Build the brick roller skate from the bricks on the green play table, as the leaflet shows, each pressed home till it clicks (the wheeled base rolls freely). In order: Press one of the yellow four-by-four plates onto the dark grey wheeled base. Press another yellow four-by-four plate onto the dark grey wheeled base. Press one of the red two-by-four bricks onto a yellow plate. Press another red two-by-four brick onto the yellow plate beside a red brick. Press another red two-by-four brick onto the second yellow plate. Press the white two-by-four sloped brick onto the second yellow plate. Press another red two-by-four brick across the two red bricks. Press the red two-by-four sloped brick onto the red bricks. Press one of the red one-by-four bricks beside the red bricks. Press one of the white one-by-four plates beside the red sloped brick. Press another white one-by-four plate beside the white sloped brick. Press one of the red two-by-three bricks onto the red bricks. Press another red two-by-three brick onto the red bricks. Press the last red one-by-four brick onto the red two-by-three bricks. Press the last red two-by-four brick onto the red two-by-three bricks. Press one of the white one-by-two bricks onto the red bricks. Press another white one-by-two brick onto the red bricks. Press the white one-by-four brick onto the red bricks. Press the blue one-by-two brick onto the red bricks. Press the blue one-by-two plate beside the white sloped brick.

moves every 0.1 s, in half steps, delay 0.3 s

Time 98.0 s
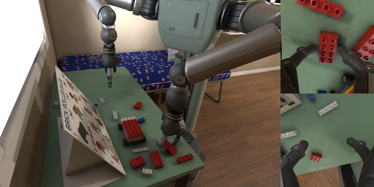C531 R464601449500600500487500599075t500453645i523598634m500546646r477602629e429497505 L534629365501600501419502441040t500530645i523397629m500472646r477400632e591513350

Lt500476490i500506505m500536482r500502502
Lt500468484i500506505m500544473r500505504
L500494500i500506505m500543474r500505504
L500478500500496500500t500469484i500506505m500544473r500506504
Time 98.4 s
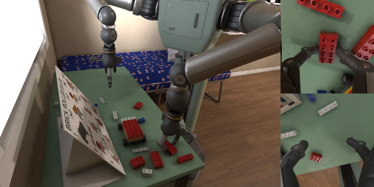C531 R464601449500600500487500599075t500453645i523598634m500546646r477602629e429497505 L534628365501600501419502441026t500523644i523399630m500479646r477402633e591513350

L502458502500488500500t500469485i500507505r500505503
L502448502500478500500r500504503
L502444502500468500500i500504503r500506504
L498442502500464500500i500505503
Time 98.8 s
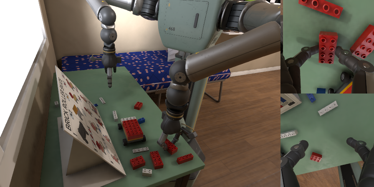C531 R464601449500600500487500599075t500453645i523598634m500546646r477602629e429497505 L534625365501600501420502440024t500522644i523406637m500480645r477408638e592512350

L494444503500462500500i500504502r500502501
L483452506500462498500i500501501r500501500
L471460511500464498500i500502501e471482507
L457472514500464500500r500503501e461490508
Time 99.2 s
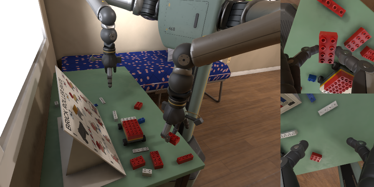C531 R464601449500600500487500599075t500453645i523598634m500546646r477602629e429497505 L533613365501600501437501422024t500522644i523413641m500480645r477414642e596506350

L451484517500464500500i500501500r500504502e455500509
L450494519500464500500i500501501r500505502e453508509
L450498519500462500500i500502501r500505502e451510511
L450500519500462500500
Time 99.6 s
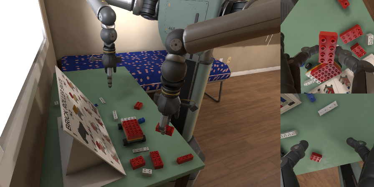C531 R464601449500600500487500599075t500453645i523598634m500546646r477602629e429497504 L526606367501600502461502408024t500522644i523416643m500480645r477416642e592503351

L450500519500464500500i500499499r500502501
L448498519500464500500i500501500
L448498519500464500500e446502522
L450502519498462502500e444494526
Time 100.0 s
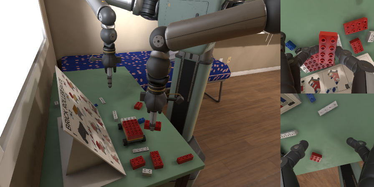C531 R464601449500600500487500599075t500453645i523598634m500546646r477602629e429497504 L514606371501600502489502401024t500522644i523418644m500480645r477421644e581504354

L453508517498464502500i500503501e452502523
L465522512500468502500
L479530508500474500500i500503501
L490522505500484500500
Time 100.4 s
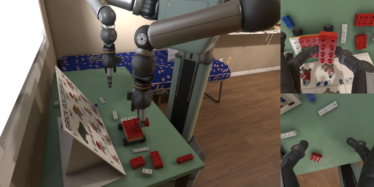C531 R464601449500600500487500599075t500453645i523598634m500546646r477602629e429497504 L503606375500600502517502401024t500522644i523419644m500480645r477422645e570505358

hold
hold
hold
hold
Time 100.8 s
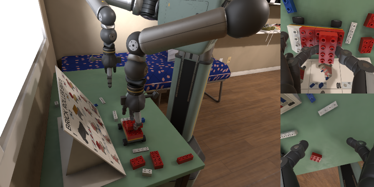C531 R464601449500600500487500599075t500453645i523598634m500546646r477602629e429497504 L498611377500600502533502406024t500522644i523422645m500480645r477422645e564509361

hold
hold
L504500498
hold
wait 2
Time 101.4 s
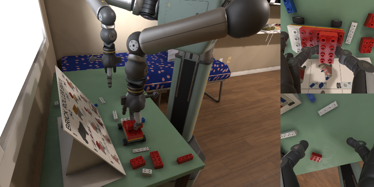C531 R464601449500600500487500599075t500453645i523598634m500546646r477602629e429497504 L498611377499600502532502405024t500522644i523422645m500480645r477422645e564509361

L500502498500500502500
L498504496
L500506498502500502500
L500506500
hold
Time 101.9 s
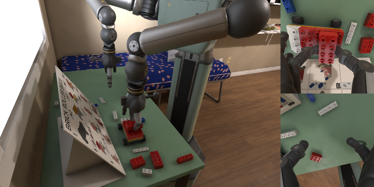C531 R464601449500600500487500599075t500453645i523598634m500546646r477602629e429497504 L498611376499600502532502405024t500522644i523422645m500480645r477422645e565509360

hold
hold
L504498502498502500500
L504500502
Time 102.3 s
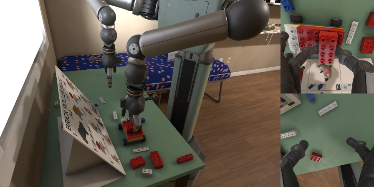C531 R464601449500600500487500599075t500453645i523598634m500546646r477602629e429497504 L497613376498600503532503405024t500522644i523422645m500480645r477422645e565511360

L504504502
L502506500
hold
hold
L502508500
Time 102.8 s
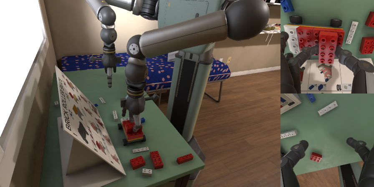C531 R464601449500600500487500599075t500453645i523598634m500546646r477602629e429497504 L498613376498600502532503405024t500522644i523422645m500480645r477422645e564511360

L502514500
L504518500
L504522500
L504528498
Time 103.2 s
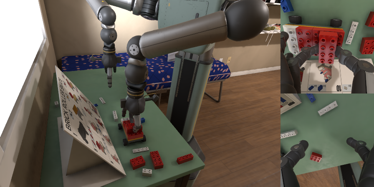C531 R464601449500600500487500599075t500453645i523598634m500546646r477602629e429497504 L498614376498600502532503405024t500522644i523422645m500480645r477422645e564511360

L504530500
L504530500
hold
hold
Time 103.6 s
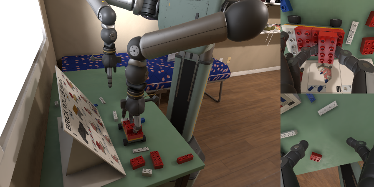C531 R464601449500600500487500599075t500453645i523598634m500546646r477602629e429497504 L498614376498600502532502405024t500521643i523422645m500479645r477422645e564512360

hold
L504530502
L504528502t500478491m500536483
L504520502t500492497m500514496
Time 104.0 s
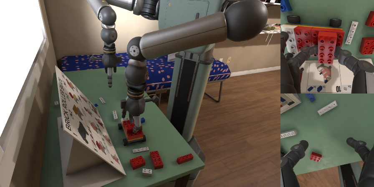C531 R464601449500600500487500599075t500453645i523598634m500546646r477602629e429497504 L498614376498600501532502405024t500520643i523422645m500478645r477422645e564512361

L502510502t500501500m500501500
L502504502m500500501
L502498502t500501500
Lt500501500m500501500
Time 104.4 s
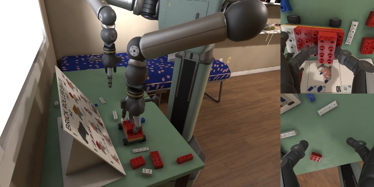C531 R464601449500600500487500599075t500453645i523598634m500546646r477602629e429497504 L498614376498600501532502405025t500520643i523422645m500478645r477422645e564512361

Lt500503500m500499500
Lt500506501i500492496m500495500r500492496
Lt500509502i500484491m500494500r500486492
Lt500506502i500483490m500494501r500486492
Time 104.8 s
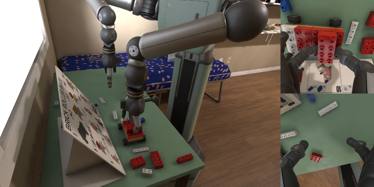C531 R464601449500600500487500599075t500453645i523598634m500546646r477602629e429497504 L497614376499600502532503405029t500523643i523422645m500476646r477422645e564512360

L502494500i500485490m500495500r500487491
L502476500i500490493m500496501r500489492
L502458502498496500500t500501500i500493495m500499500r500491493
L502458502498486500500m500502500
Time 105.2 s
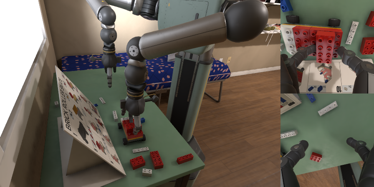C531 R464601449500600500487500599075t500453645i523598634m500546646r477602629e429497505 L497614376498600502532503405041t500530644i523409638m500471646r477411639e564512360

L504466500498478500500r500497497
L504476500498470500500i500498498e500484502
L502482500498466500500e493480507
L502486502500464498500e493478507
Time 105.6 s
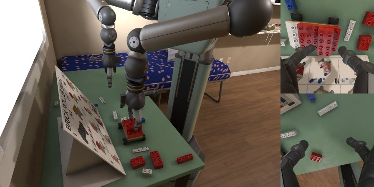C531 R464601449500600500487500599075t500453645i523598634m500546646r477602629e429497505 L497608376498600501536502407045t500531645i523399631m500468647r477399631e565508360

L502486502500464498500e494486505
L502486502498464498500e493484507
L502486502498464498500e493484507
L502484500498466500500e496488504
